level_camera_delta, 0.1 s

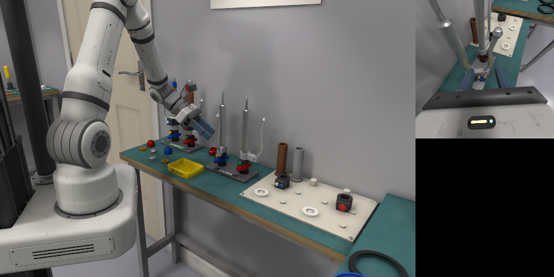R 4 355 1006, 75 62 -24, -27 -5 -96, 47. Camera 499, 0 35 94, 100 0 0

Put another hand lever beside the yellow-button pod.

R506489485497499501477
